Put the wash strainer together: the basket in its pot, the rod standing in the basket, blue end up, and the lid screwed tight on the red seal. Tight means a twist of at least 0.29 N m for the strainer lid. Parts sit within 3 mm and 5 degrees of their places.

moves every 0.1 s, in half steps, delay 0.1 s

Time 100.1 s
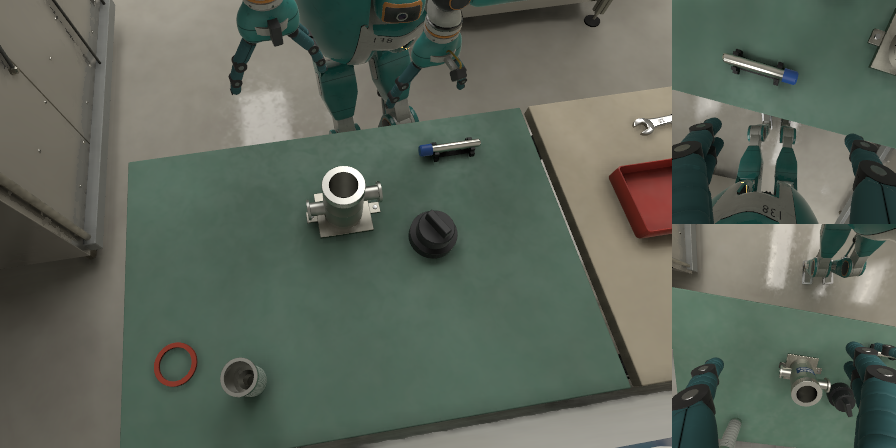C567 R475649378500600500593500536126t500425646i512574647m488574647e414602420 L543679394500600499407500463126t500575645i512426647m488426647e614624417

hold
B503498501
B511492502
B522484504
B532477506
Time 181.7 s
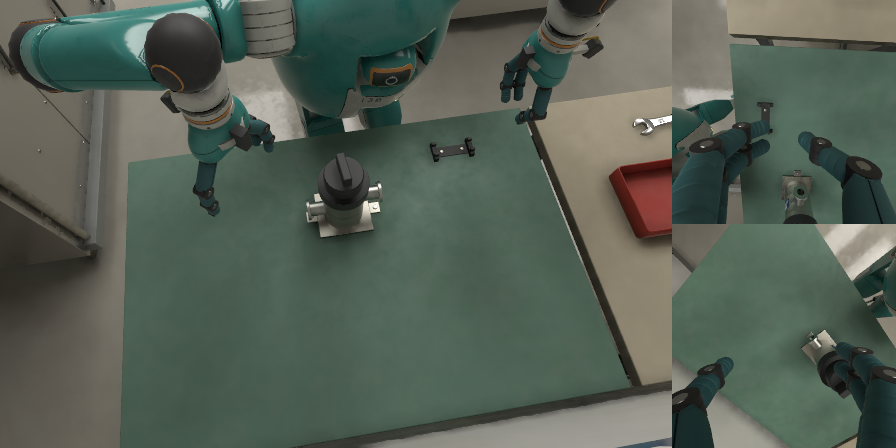C567 R463646329500600500550500587109t500436646i512563647m488563647e402619361 L578660370499600500515500401030t500524645i512477646m488477647e635601418

hold
hold
hold
hold
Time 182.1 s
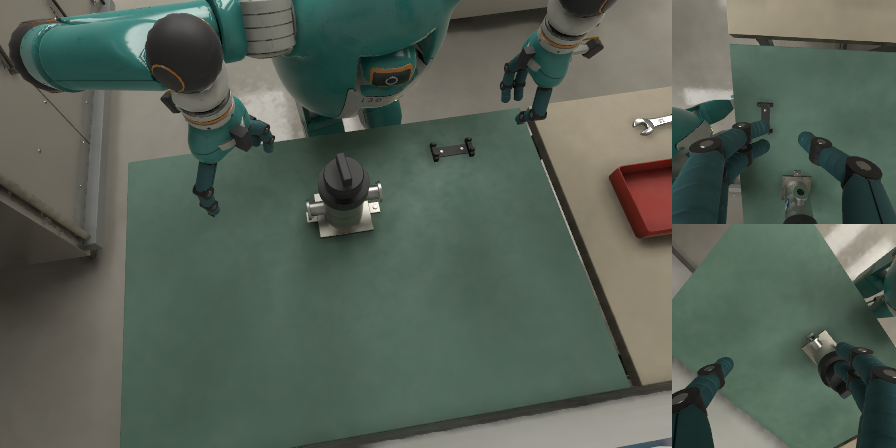C567 R463646329500600500550500587109t500436646i512563647m488563647e402619360 L578660370499600500515500401030t500524645i512477646m488477647e635601418

hold
hold
hold
hold
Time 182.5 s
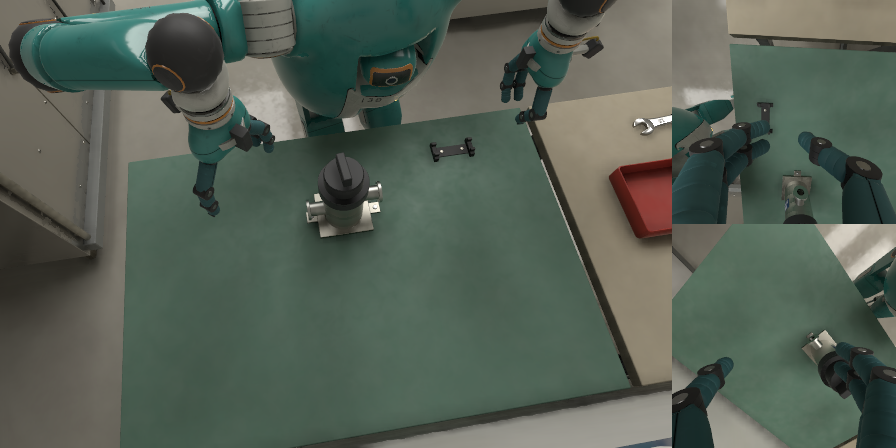C567 R463646329500600500550500587109t500436646i512563647m488563647e402619360 L578660370499600500515500401030t500524645i512477646m488477647e635601418

hold
hold
hold
hold
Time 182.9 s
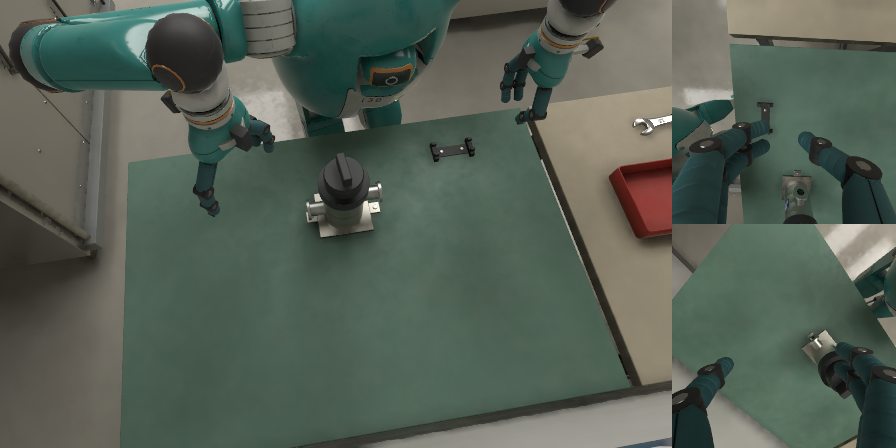C567 R463646329500600500550500587109t500436646i512563647m488563647e402619360 L578660370499600500515500401030t500524645i512477646m488477647e635601418

done
